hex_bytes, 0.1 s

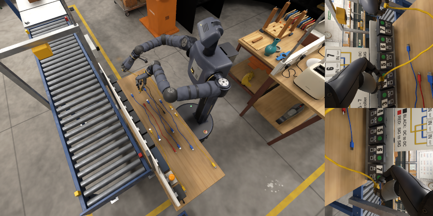R -351 1056 988, -62 76 20, -32 -1 -95, 3, tips 15 35 124, 16 60 126, 7 45 63, -11 43 56, -22 42 51. L -193 1018 753, -14 77 -63, 98 2 -20, 4, tips 13 -31 125, 17 -56 126, 7 -45 62, -10 -43 56, -22 -42 51. Base. Camera 1227, -2 87 49, 100 2 0

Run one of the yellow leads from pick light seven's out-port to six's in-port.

82980C83D76580D745FFF8008008008008008008008008008008008008008008008BE7557F089280A88EFFF800800800800800800800800800800800800800800800800800800
